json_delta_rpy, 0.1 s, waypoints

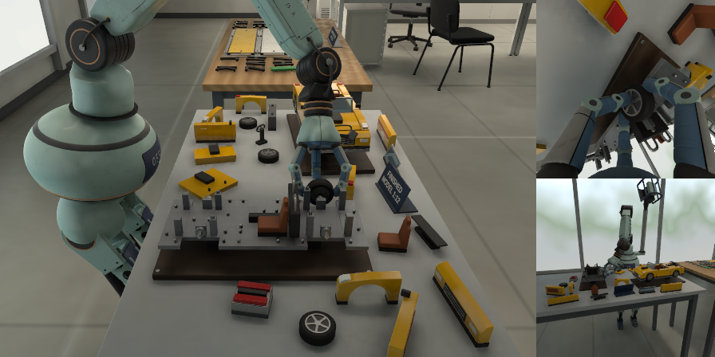R 480 -287 73, 1 -51 -86, 2 -86 51, 32, tips 0 -1 143, 34 16 146, -31 14 146. Base. Camera 396 -1085 550, -2 87 -49, 100 2 0

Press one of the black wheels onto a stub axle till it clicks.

{"arm": {"position": {"x": -0.2, "y": 0.0, "z": 0.2}, "rotation": {"roll": 0.7, "pitch": -0.2, "yaw": -0.1}, "grip": 0.12, "thumb": {"thumb_x": 0.0, "thumb_y": 9.1, "thumb_z": -6.0}, "index": {"index_x": -30.0, "index_y": -10.0, "index_z": -12.0}, "middle": {"middle_x": 30.0, "middle_y": -9.0, "middle_z": -13.0}}, "base": {"forward": -0.4, "left": -0.1, "turn_left": 0.1}}
